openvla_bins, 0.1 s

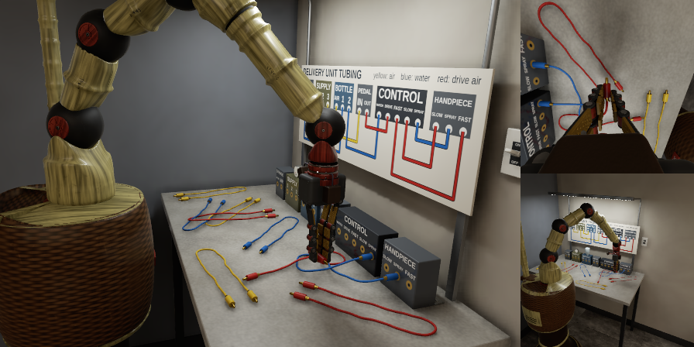R 129 175 915, -2 97 24, -90 9 -42, 13. Base. Camera 516, 2 -97 -26

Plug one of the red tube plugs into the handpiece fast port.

137 129 124 128 100 120 14 128 128 128
